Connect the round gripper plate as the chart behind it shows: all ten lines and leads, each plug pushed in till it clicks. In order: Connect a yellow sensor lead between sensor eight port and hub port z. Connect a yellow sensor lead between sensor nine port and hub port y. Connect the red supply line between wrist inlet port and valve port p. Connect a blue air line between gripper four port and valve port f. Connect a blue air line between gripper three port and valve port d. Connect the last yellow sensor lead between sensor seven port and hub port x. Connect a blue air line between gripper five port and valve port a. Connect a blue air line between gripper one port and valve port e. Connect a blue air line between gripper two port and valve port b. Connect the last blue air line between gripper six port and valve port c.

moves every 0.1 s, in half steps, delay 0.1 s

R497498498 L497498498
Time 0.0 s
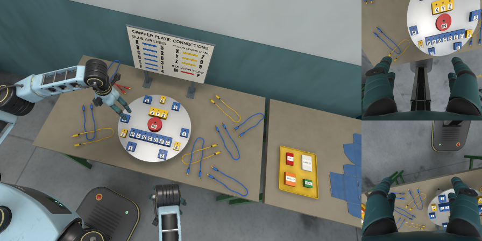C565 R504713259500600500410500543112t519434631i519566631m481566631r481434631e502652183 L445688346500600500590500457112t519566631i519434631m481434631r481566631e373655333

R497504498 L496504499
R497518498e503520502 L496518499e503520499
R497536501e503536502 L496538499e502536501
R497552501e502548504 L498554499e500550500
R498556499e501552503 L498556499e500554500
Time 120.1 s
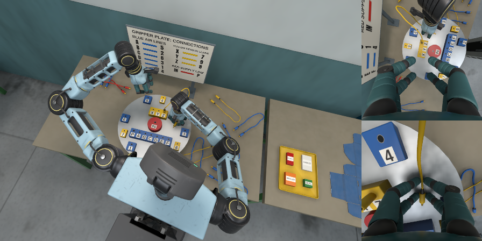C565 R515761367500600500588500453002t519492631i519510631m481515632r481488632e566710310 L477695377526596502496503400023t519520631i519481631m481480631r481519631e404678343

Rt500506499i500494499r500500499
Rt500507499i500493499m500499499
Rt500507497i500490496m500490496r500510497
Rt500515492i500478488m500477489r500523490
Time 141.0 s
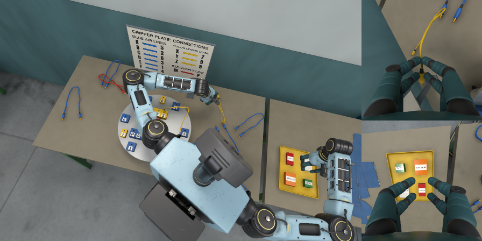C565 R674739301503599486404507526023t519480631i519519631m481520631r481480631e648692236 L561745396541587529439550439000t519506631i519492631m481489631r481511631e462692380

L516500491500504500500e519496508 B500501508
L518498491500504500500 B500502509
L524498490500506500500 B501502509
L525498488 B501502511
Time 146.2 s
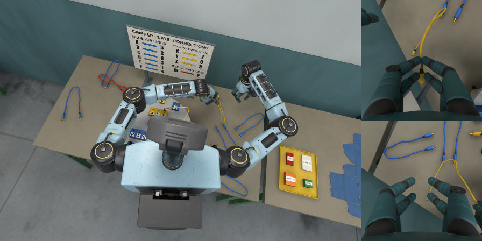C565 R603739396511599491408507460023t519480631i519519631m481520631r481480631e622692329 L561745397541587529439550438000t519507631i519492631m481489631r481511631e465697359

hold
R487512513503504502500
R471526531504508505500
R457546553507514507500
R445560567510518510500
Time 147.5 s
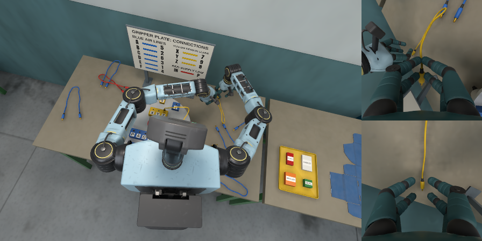C565 R585771419500600499402500481023t519480631i519519631m481520631r481480631e603705345 L561745397541587529439550438000t519507631i519492631m481489631r481511631e465697359

R497518498
hold
hold
hold
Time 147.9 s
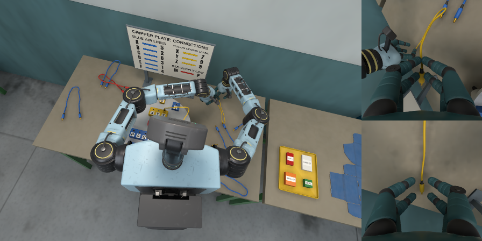C565 R585774419500600500402500481023t519480631i519519631m481520631r481480631e602707345 L561745397541587529439550438000t519507631i519492631m481489631r481511631e465697359

hold
hold
hold
R497496498
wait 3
R497516498
R497536498
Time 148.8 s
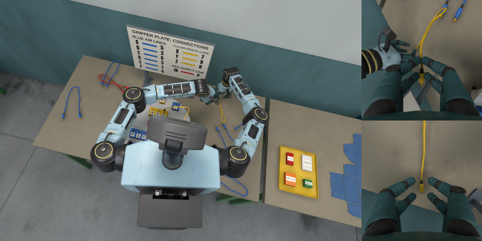C565 R585775419500600500402500481023t519480631i519519631m481520631r481480631e602707345 L561745397541587529439550438000t519507631i519492631m481489631r481511631e465697359

R497552498
R497556498
R498546499
R498534496
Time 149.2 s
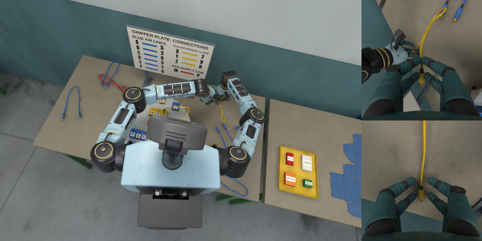C565 R585784419500600500402500481023t519480631i519519631m481520631r481480631e598710346 L561745397541587529439550438000t519507631i519492631m481489631r481511631e465697359

R499518497
R498512496
hold
hold
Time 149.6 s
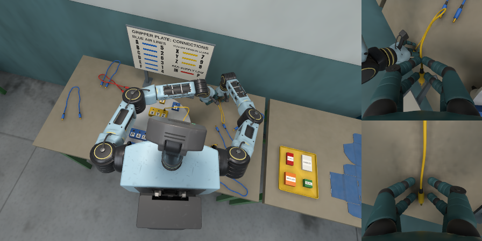C565 R585785419500600500402500481023t519480631i519519631m481519631r481480631e597711346 L561745396541586529439550438000t519507631i519492631m481489631r481511631e465697359

R500514500492500497500i500501501
R500516500485500497500
Rr500500501
Rm500500501
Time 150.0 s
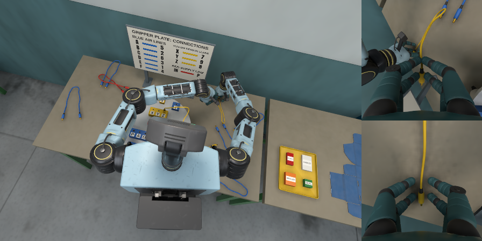C565 R585785420501600495402500481023t519480631i519520631m481519630r481480630e592710349 L561745396541586529439550439000t519507631i519492631m481489631r481511631e465697359

R499516497m500501502
Rr500500502
hold
hold
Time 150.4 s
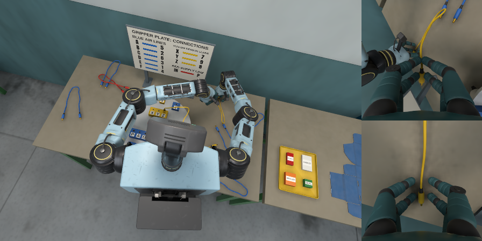C565 R585785420501600495402500481023t519480631i519520632m481520631r481481631e592710349 L561745396541586529439550439000t519507631i519492631m481489631r481511631e465697359

Rt500505500i500494499m500497501r500504501
Rm500496501
Rt500505500i500494499
Rt500505500i500495500m500496500r500505500
Rt500505500i500495500m500495500
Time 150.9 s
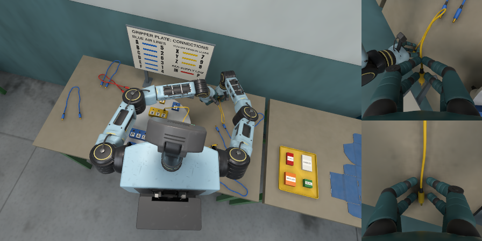C565 R585785420501600495402500481013t519485631i519515631m481519631r481482631e592710349 L561745396541586529439550439000t519507631i519492631m481489631r481511631e465697359

Rt500505500i500496500m500500501r500501500
Rt500505500i500495500m500501500r500499500
Rt500505500i500495500m500501500r500499500
Rt500505500
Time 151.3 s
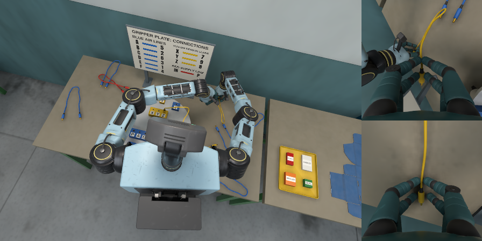C565 R585785420501600495402500481002t519491631i519510631m481518630r481482630e592710349 L561745396541586529439550438000t519507631i519492631m481489631r481511631e465697359

Rt500506500i500495500m500502501r500498501
Rt500506499i500494499
Rt500504499i500497499r500498501
Rt500511495i500485493m500489497r500511497
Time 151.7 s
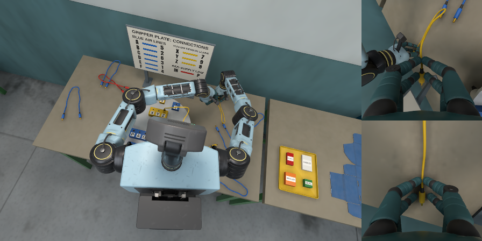C565 R585785420501600494402500481001t519493632i519510632m481519630r481482630e591710350 L561745396541586529439550438000t519507631i519492631m481489631r481511631e465697359

Rt500519489i500473484m500476490r500523490
Rt500525484i500464475m500467482r500533482
Ri500465476m500473485r500527485
Rr500526485
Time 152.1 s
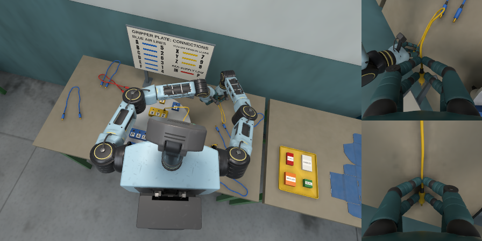C565 R585785420502600494402500481000t519493631i519508631m481512628r481489628e591710350 L561745396541586529439550438000t519507631i519492631m481489631r481511631e465697359

hold
hold
hold
R497510493 L494486501494496498500
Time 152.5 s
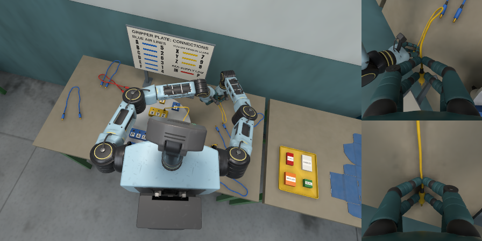C565 R585785420502600494402500481000t519493631i519508631m481512628r481489628e591710350 L561745396541586529439550438000t519507631i519492631m481489631r481511631e465697359

R497504493 L491470503485492494500
R499494494 L478448507472486491500
R499484494 L464430507462482484500
R499472494 L446416504455480477500
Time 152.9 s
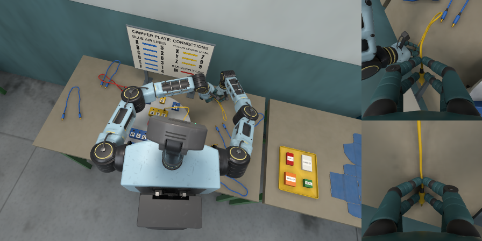C565 R585785420501600494402500481000t519494631i519508631m481512628r481489628e593710349 L558738398543588520446543428000t519507631i519492631m481489631r481511631e462695360

R496462495e512482503 L431412502451480469500
R493458496500502500500e511476505 L415418500450480463500
R495454494497506501500e508478503 L401426500450482459500
R486434488492518504500 L387438498451484455500
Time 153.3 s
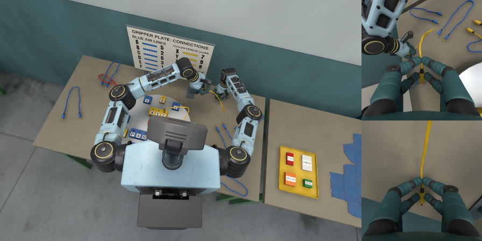C565 R585778419501600493402500482000t519494631i519508631m481512628r481489628e596707349 L545723398560580501463529411000t519506631i519492631m481489631r481511631e447698361

R476410479489530509500 L381448494455488452500
R466386472485544514500 L385462492463490455500e388554462
R460374466482552516500 L397472488471492461500
R460370463481556521500 L412484486476492467500
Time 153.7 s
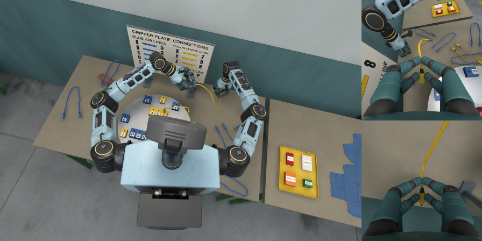C565 R579760416492599487400493505000t519494631i519508631m481512628r481489628e601702348 L526715397579560490476515404000t519506631i519492631m481489631r481511631e427707356

R460370463481556524500 L426490488481492470500
R460370463483556525500t500524486e528468487 L437496489484492474500
R457370464484556528500 L443498488487492477500
R457372464484556528500 L447500486489492478500
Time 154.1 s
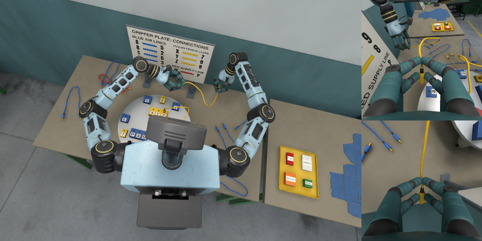C565 R572738410473595484410481539000t519494631i519508631m481512628r481489628e607696345 L514713395588545489484509402000t519506631i519492631m481489631r481511631e416713348

R454374464483554529500 L446504483489492478500
R452378465480550533500 L445508482490490476500
R446382466478546536500 L444512479491488477500
R439388468473540540500e506484499 L444516476491486477500
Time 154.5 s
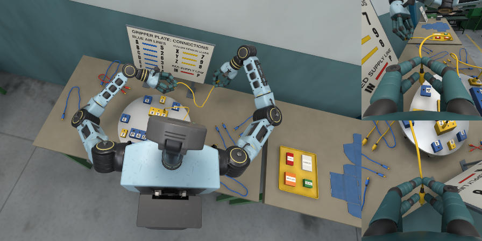C565 R563716404452587486431472567000t519494631i519508631m481512628r481489628e611694342 L505713392594532493491505401000t519506631i519492631m481489631r481511631e407719339

R435398471468534544500 L445520475494486477500
R429414476460524548500 L447528471494484477500
R426432481454516553500 L449534468496482478500
R420458486452512557500 L453538466497482479500e461514415
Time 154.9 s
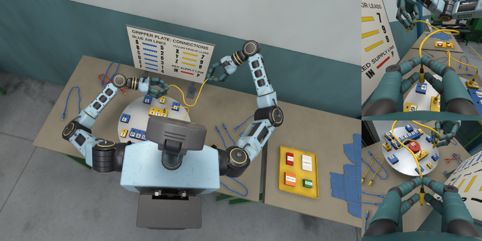C565 R550700400428567479451473583000t519495631i519508631m481512628r481489628e610693343 L495718388598519502502502400000t519505631i519492631m481489631r481511631e399723325

R416480491453514558500 L458540466499482480500e466510419
R410508494458524554500 L464540468501484481500
R404530495465534551500 L469538471501484484500
R401550496471546546500 L475534476502488487500
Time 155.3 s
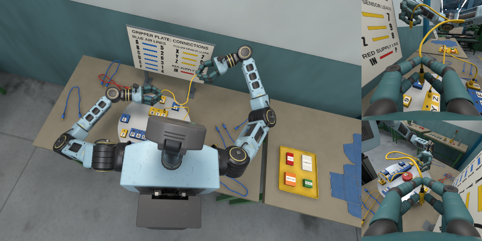C565 R534699399409535477470483594000t519495631i519508631m481512628r481489628e608704342 L488724383599507513513501401000t519505631i519492631m481489631r481511631e393725311

R401566496479554541500 L480530479501490491500
R403580497485558533500e519578436 L485526483500492493500
R405590498491562528500e511570437 L490522486500494493500
R405596498493562524500e499568444 L492520490502494494500
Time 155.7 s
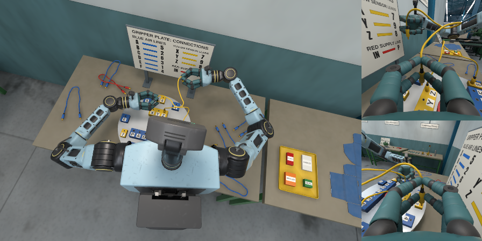C565 R516712399401514506505490599000t519495631i519508631m481511628r481489628e611718332 L485729380598502518518500402000t519505631i519492632m481489631r481511631e393727303

R407598497496564524500 L496522492
R409604496497560522500 L501526496
R415606498499556519500 L505532496
R437602501501540513500 L508542498
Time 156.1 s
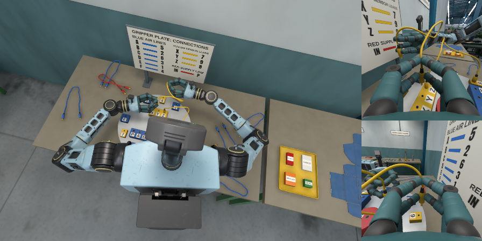C565 R499731401410501543543496590000t519495631i519507631m481511628r481489629e605730325 L485735379598500520520501402000t519505631i519492632m481489631r481511631e395729301

R461592500 L508546498
R483572500 L506542499
R496550499 L504530498
R500528500 L501516498
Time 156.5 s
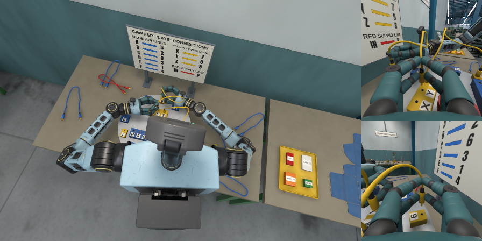C565 R495742401412499548548496588000t519495631i519507631m481511628r481489629e596741318 L486741379598500520520501402000t519505631i519492632m481489631r481511631e397733301

L501508498
R501504498
hold
hold
hold
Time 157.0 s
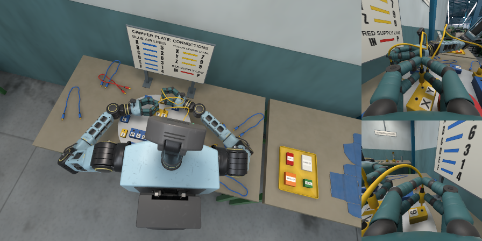C565 R495744401413499548548496587000t519495631i519507631m481511628r481489629e595742317 L486742379598500520520501402000t519505631i519492632m481489631r481511631e398733300

Ri500467477
hold
R503498499
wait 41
R504510498499500497500 L501506496501500498500
